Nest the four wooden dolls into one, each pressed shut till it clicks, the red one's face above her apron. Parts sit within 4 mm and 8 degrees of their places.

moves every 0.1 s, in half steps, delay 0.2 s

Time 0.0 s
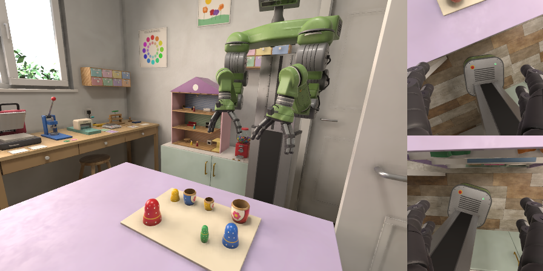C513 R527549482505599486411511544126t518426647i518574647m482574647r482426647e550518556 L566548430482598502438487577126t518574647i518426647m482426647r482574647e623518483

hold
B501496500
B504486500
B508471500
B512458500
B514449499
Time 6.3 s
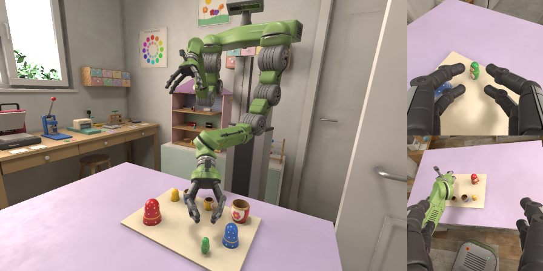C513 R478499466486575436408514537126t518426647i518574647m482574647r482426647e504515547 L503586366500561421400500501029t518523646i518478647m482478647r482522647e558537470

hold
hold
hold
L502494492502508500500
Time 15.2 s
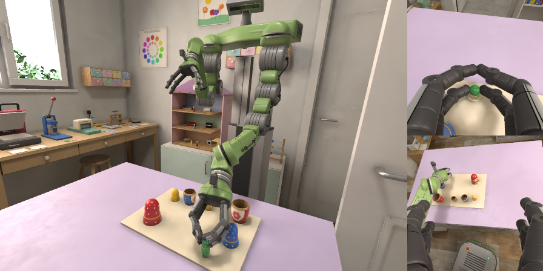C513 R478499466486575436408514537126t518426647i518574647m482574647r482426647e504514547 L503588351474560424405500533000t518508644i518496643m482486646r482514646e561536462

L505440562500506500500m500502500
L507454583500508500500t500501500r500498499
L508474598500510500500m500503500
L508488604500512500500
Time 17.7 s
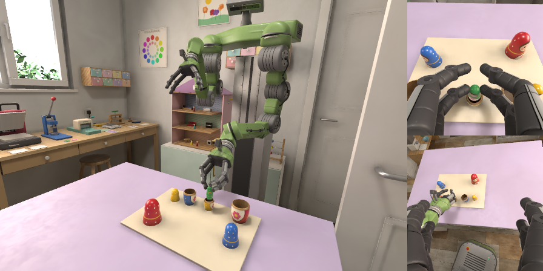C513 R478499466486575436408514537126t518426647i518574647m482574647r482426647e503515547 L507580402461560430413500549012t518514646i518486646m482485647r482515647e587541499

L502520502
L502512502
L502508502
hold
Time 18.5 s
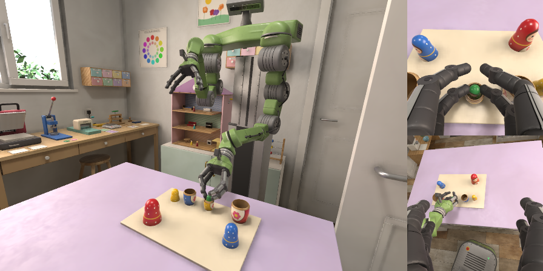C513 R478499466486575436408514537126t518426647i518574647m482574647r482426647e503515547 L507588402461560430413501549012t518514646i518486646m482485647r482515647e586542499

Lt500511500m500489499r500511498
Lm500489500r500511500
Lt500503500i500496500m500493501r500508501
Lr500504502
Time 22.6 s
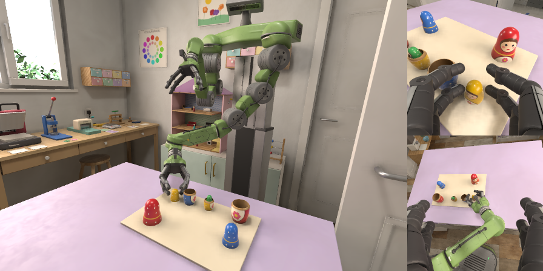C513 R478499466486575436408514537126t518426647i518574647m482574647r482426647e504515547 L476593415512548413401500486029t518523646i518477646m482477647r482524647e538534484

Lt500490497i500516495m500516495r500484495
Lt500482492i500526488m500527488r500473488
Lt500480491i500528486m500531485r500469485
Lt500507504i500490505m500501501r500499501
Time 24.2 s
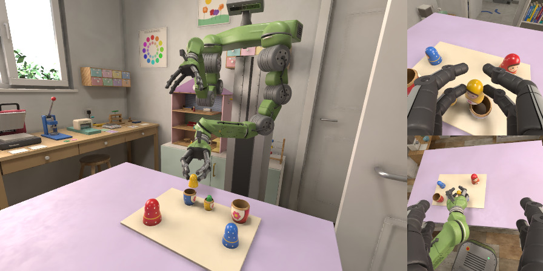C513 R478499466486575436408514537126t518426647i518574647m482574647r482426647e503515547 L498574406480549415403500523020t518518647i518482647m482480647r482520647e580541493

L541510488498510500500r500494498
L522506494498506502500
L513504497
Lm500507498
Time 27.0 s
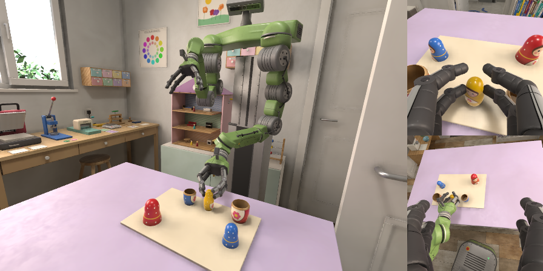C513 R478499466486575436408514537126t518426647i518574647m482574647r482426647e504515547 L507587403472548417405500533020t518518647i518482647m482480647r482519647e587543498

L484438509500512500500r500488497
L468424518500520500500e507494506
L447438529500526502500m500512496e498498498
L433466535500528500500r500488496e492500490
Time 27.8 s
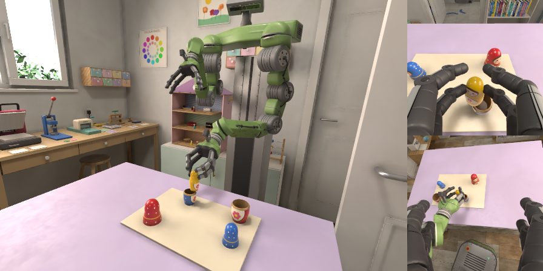C513 R478499466486575436408514537126t518426647i518574647m482574647r482426647e503515547 L493571410454548425415500552020t518518647i518482647m482481647r482519647e587541497

L497500505m500514495
hold
Lr500487495
hold
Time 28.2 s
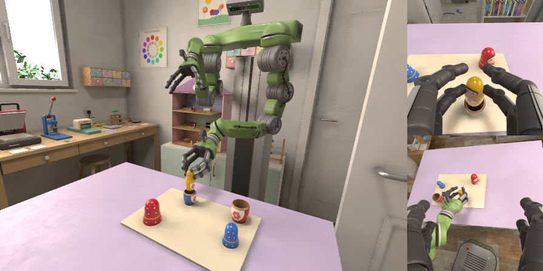C513 R478499466486575436408514537126t518426647i518574647m482574647r482426647e503515547 L490572411453548426416500554020t518518647i518482647m482481647r482519647e586541496

L500500500
L500514502
L499528504498502502500m500515494r500487495
L501542504
L502548502
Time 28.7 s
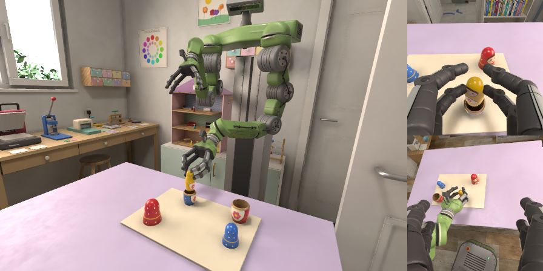C513 R478499466486575436408514537126t518426647i518574647m482574647r482426647e503515547 L490574411453548426416500554020t518518647i518482647m482481647r482519647e586542496

L502544502r500486494
L502534502
L500520502r500485494
L502512502
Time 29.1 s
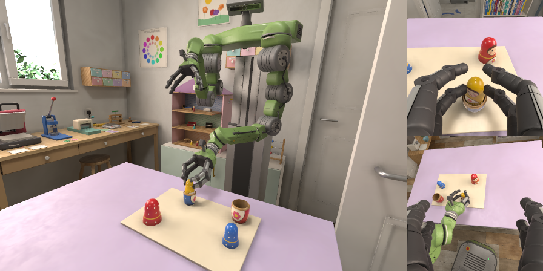C513 R478499466486575436408514537126t518426647i518574647m482574647r482426647e503515547 L490583411452547426416500554020t518518647i518482647m482481647r482520647e585543496

L502504502
hold
Lm500515494r500484495
hold
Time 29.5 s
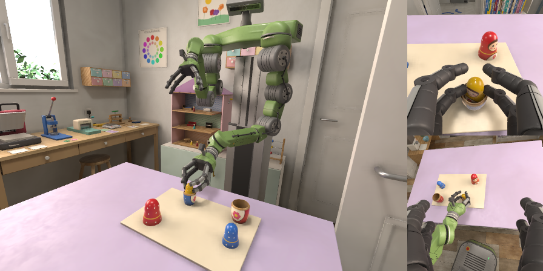C513 R478499466486575436408514537126t518426647i518574647m482574647r482426647e503515547 L490585411452547426416500554020t518518647i518482647m482481647r482520646e585543496

Lt500503500i500497500m500512495r500487495
Lt500509500i500491500m500505496r500493496
Lt500514500i500486500m500498497r500500497
Lm500496497r500503498
Lm500494499r500505499
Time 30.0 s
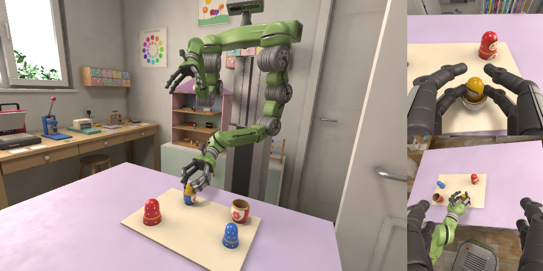C513 R478499466486575436408514537126t518426647i518574647m482574647r482426647e503515547 L490585411452547426416500554030t518524647i518477647m482480646r482519646e585543496

Lm500493500r500507500
Lm500492502r500509502
Lm500493502r500508502
L500496500m500495502
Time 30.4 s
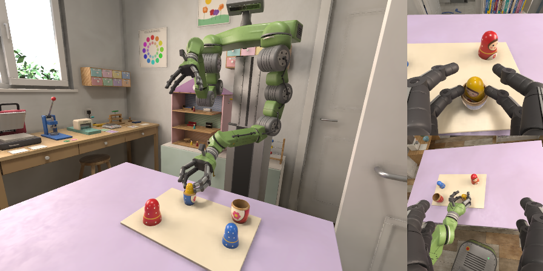C513 R478499466486575436408514537126t518426647i518574647m482574647r482426647e503515547 L490586411452547426416500554048t518532647i518468647m482475644r482524644e585543496

L502488500r500503501
L504476499500498500500
L513456488502496498500
L526442473504490499500
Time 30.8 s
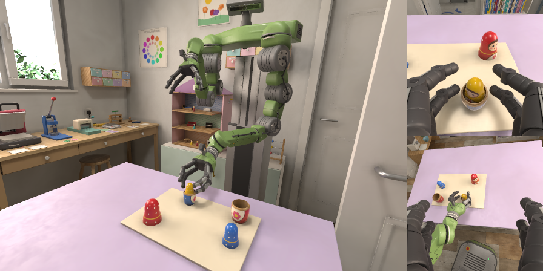C513 R478499466486575436408514537126t518426647i518574647m482574647r482426647e503515547 L490585411452547426416500554049t518532647i518468647m482468646r482531646e585543496

L543448450507486497500
L559466433507480495500
L565484424510478494500
L570498421510476494500
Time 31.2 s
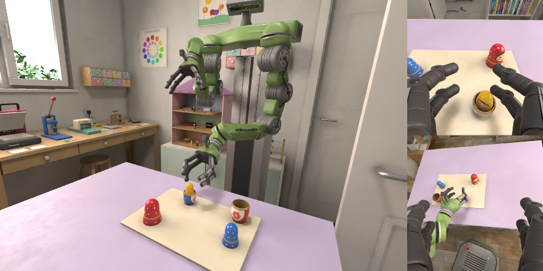C513 R478499466486575436408514537126t518426647i518574647m482574647r482426647e503515547 L496575403458551425412499548049t518533647i518468647m482468646r482532647e584541496

L570506421511476496500
L568510421509476496500
L565512426509478496500
L559512435507482495500
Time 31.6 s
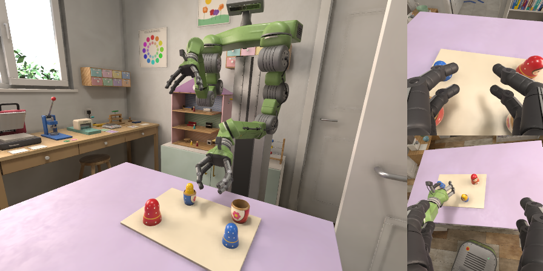C513 R478499466486575436408514537126t518426647i518574647m482574647r482426647e503515547 L511575387472558423406499533049t518533647i518468647m482468646r482532647e579541491

L547508453505488497500
L531504470502492498500
L518502483
L510500492
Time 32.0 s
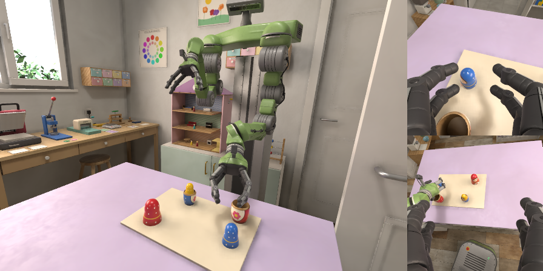C513 R478499466486575436408514537126t518426647i518574647m482574647r482426647e503515547 L521577375481562423403500524049t518533647i518468647m482468646r482532647e576540487

hold
hold
hold
hold
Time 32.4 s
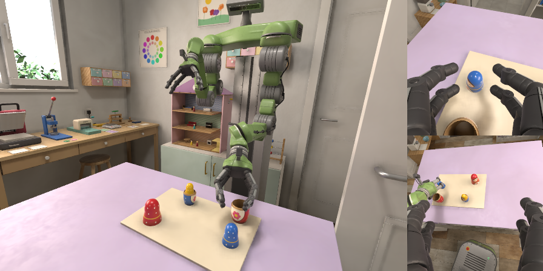C513 R478499466486575436408514537126t518426647i518574647m482574647r482426647e503515547 L523578372483562423402500522049t518533647i518468647m482468646r482532647e576540486

L498514491
L496530481
L494546470
L493552466
L494548470
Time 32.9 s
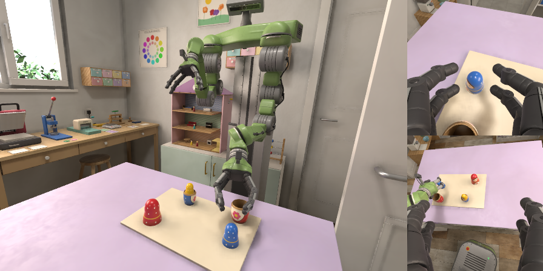C513 R478499466486575436408514537126t518426647i518574647m482574647r482426647e503515547 L523581370483562423402500522049t518533647i518468647m482468646r482532647e575540484

L496534479
L498520489
L499510496
L500504500
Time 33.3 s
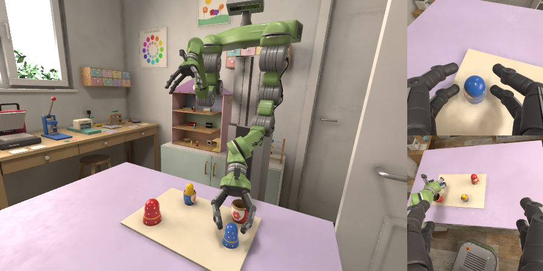C513 R478499465486576436408514537126t518426647i518574647m482574647r482426647e504515547 L521591364483562423402500522049t518533647i518468647m482468646r482532647e571541477

hold
hold
Lt500497500i500503500m500502500r500497500
Lt500492500i500505500m500508500r500495500
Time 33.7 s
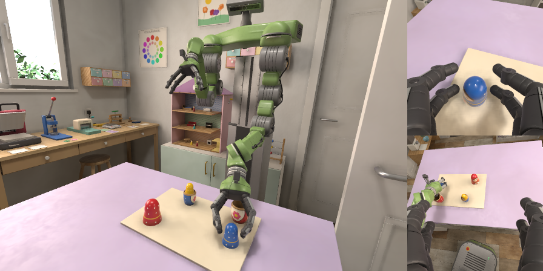C513 R478499466486575436408514537126t518426647i518574647m482574647r482426647e504515547 L521592363483562423402500522049t518532647i518468647m482468646r482532647e571541477

Lt500495500i500505500m500510500
Lt500495500i500505500m500504500r500495500
Lt500496500i500505500m500504500r500495500
Li500505500r500495500
Lt500497499i500505499m500505499r500495499
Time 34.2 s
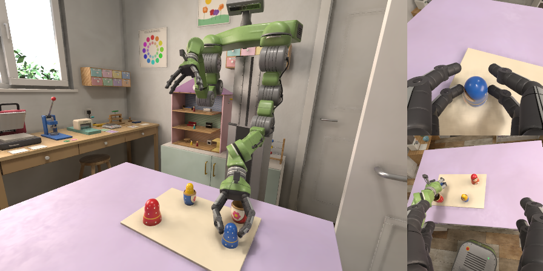C513 R478499466486575436408514537126t518426647i518574647m482574647r482426647e504515547 L521592363483562423402500522038t518526647i518473647m482476646r482528647e571541477

Lt500491497i500514495m500516495r500485495
L500496500t500485494i500522491m500525491r500476491
L500482502t500488496i500517493m500523492r500478492
L499464504t500507503i500490504m500501501r500498501
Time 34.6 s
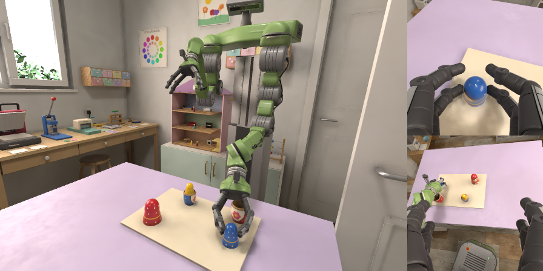C513 R478499466486575436408514537126t518426647i518574647m482574647r482426647e504515547 L521592363483562423402500522019t518518645i518483644m482477646r482525646e571541477

L496438511502504500500r500497501
L490418520502506500500
L476412536500510500500r500495499
L464422552500512500500
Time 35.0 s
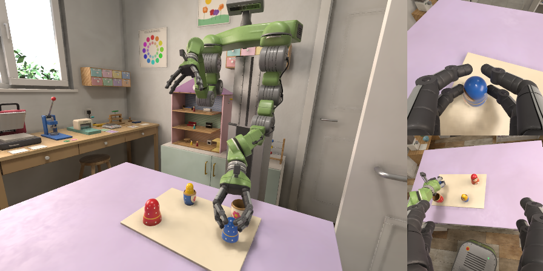C513 R478499466486576436408514537126t518426647i518574647m482574647r482426647e504515547 L520583364482562424403500523023t518520646i518481646m482475647r482525648e572539479

L453440568500514500500m500504499r500495499
L444458578500514500500r500495499
L441480585500514500500m500505498
L440492587500514500500m500506498r500494498
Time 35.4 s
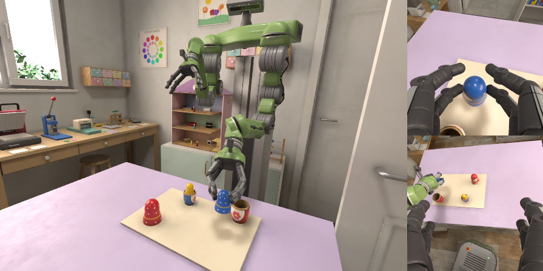C513 R478499466486575436408514537126t518426647i518574647m482574647r482426647e504515547 L514570373476562426405500531028t518522647i518478646m482475648r482524647e573538483

L440502587500514500500
L441506585500514502500m500507498
L444506582500512502500r500493498
L450504573500510500500
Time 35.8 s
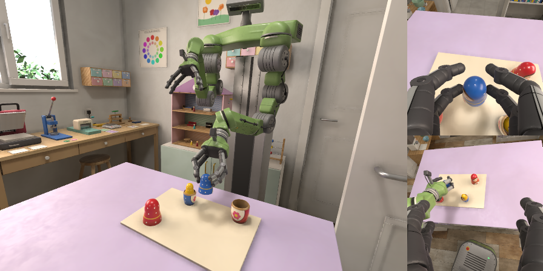C513 R478499466486575436408514537126t518426647i518574647m482574647r482426647e503515547 L501567391469562428408500539029t518522647i518478646m482475647r482524647e576539489

L462504555500508500500m500508498
L476502538r500492498
L487500522
L494498511m500509498
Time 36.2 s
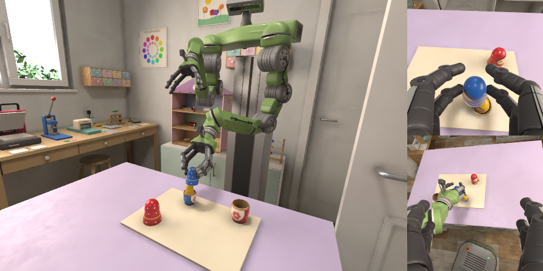C513 R478499466486575436408514537126t518426647i518574647m482574647r482426647e503515547 L491569406464562430411500546029t518522647i518478647m482475647r482524647e577539491

L497500505r500491497
hold
L502498502m500510497
Lr500490497
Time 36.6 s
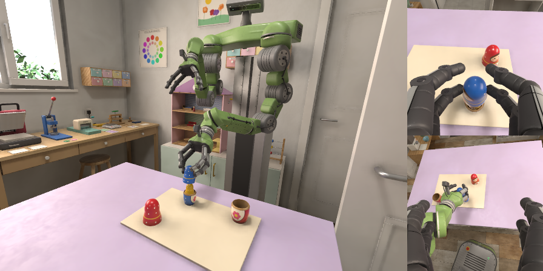C513 R478499466486575436408514537126t518426647i518574647m482574647r482426647e503515547 L489569409464562430411500546029t518522647i518478647m482476647r482524647e577539491

Lm500511497
hold
L502502502m500511497
L503512505r500489497
L503520507m500512497
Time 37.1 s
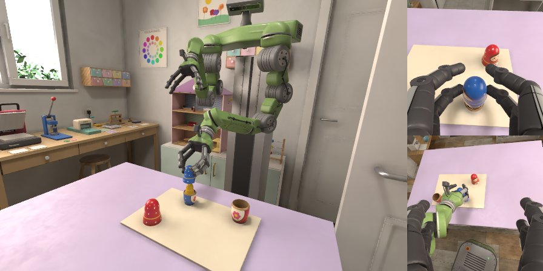C513 R478499466486575436408514537126t518426647i518574647m482574647r482426647e503515547 L489569409464562431411500547029t518522647i518478647m482476647r482524647e577539491

L503526507498502500500
L503530507r500488497
L503536505m500513497
L502536502m500513496
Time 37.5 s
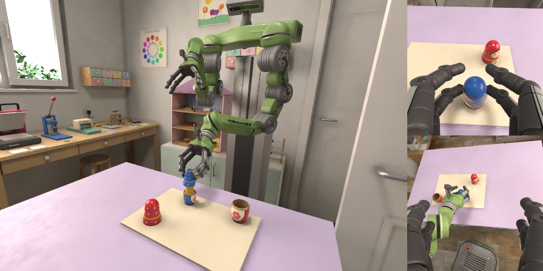C513 R478499466486575436408514537126t518426647i518574647m482574647r482426647e503515547 L489574410463562430412501547029t518522647i518478647m482476647r482524647e579540492

L502526500r500487497
L502516500m500513496
L502512502m500513496
L502510502r500486496
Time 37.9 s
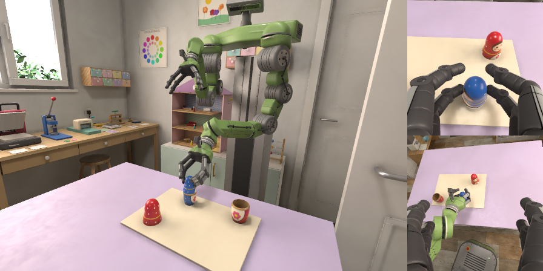C513 R478499466486575436408514537126t518426647i518574647m482574647r482426647e503515547 L489580410463562430412501547029t518522647i518478646m482476647r482524647e579541492

L502510502
L502514500m500514496r500485496
L502516500
L502516500
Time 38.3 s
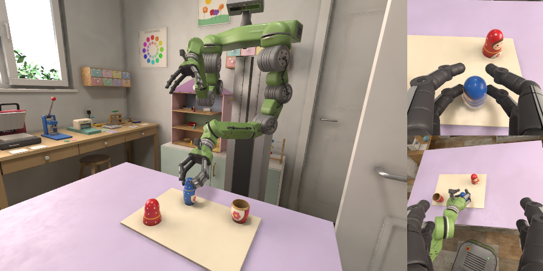C513 R478499466486575436408514537126t518426647i518574647m482574647r482426647e503515547 L489582410463561430412501547029t518522647i518478647m482476647r482524647e579541492

Lm500515496r500485496
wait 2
L503504503m500516496r500484496
L503494503
L502480500500498500500r500484495
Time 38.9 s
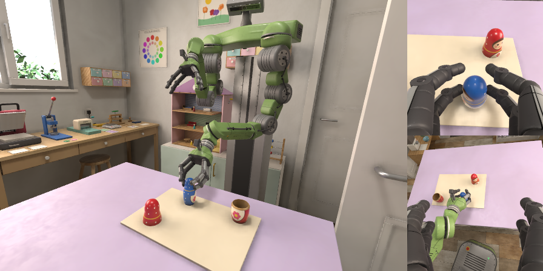C513 R478499466486575436408514537126t518426647i518574647m482574647r482426647e503515547 L489582410463561430412501547029t518522647i518478647m482476647r482524647e579541492

L504464499500496500500m500517495
L516440493500490500500
L531426488500482500500
L552428476500474500500m500518494r500483494
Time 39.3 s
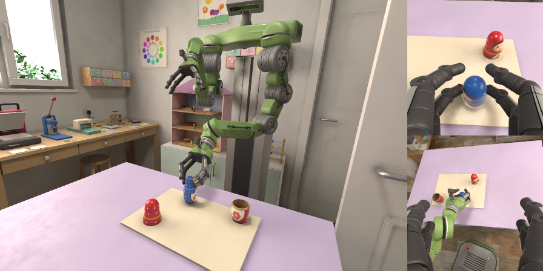C513 R478499466486576436408514537126t518426647i518574647m482574647r482426647e503515547 L489578410464562430411501546029t518522647i518478647m482476647r482524647e579540492

L571442466500468500500
L585464459500464500500
L589480456498462500500
L594494455498462500500m500519494r500483494
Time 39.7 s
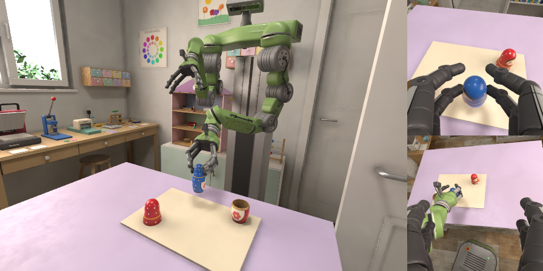C513 R478499466486575436408514537126t518426647i518574647m482574647r482426647e503515547 L499566405476562425405500531029t518522647i518478647m482476647r482523647e579538492

L593500457500464500500
L588504460500468500500m500519493r500482494
L579504464498474498500
L559504472498482498500m500520493
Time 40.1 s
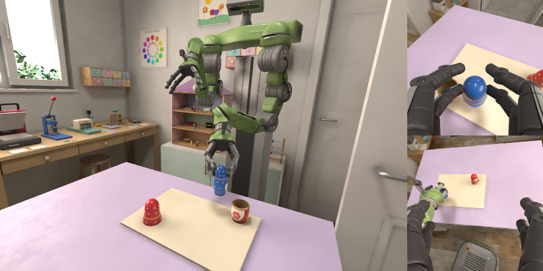C513 R478499466486575436408514537126t518426647i518574647m482574647r482426647e503515547 L518564395495562422400500506029t518522647i518478647m482476647r482523647e580538493

L539504482500488500500r500482493
L522500491
L513500497m500520493r500481493
L506498499
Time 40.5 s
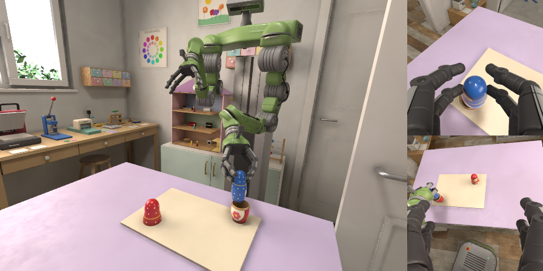C513 R478499466486575436408514537126t518426647i518574647m482574647r482426647e503515547 L531565389506562422400500493029t518522647i518478647m482476647r482524647e580538493

hold
L502498502500498500500m500521492
hold
Lr500480493
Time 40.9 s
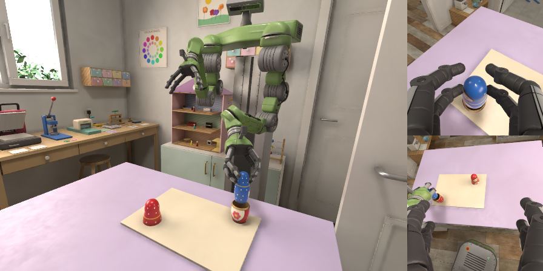C513 R478499466486575436408514537126t518426647i518574647m482574647r482426647e503515547 L533565388507562422400500492029t518522647i518478647m482476647r482524647e580538493

L500500502
L500510502498500500500
L500522500m500521492r500479493
L502536500
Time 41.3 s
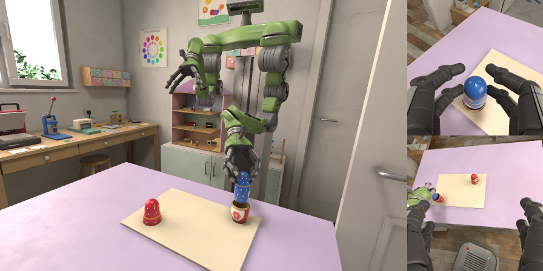C513 R478499466486575436408514537126t518426647i518574647m482574647r482426647e503515547 L533565388507562422400500491029t518522647i518478647m482477647r482524647e580538493

L502544500
L502548502m500522492
L502546502r500478492
L502538502
